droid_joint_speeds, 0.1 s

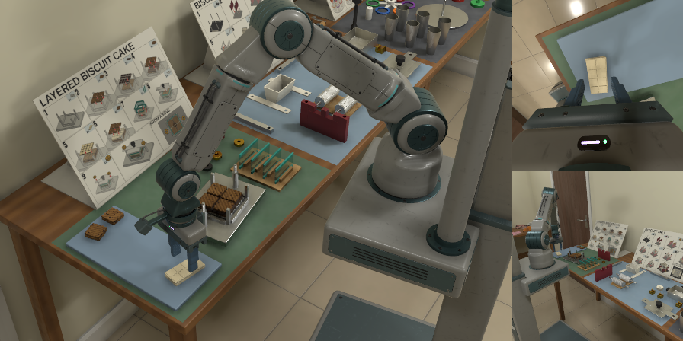R joints -32 45 16 103 -20 34 -7, 432 356 855, 0 0 -100, 92 -39 0, 50. Torso joints 555. Base. Camera -145 1244 1982, 32 -70 -64, -91 -42 1

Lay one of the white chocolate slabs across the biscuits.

[0.00, 0.00, 0.00, 0.00, 0.00, 0.00, 0.00, 0.54, 0.000, 0.000, 0.000, 0.00]
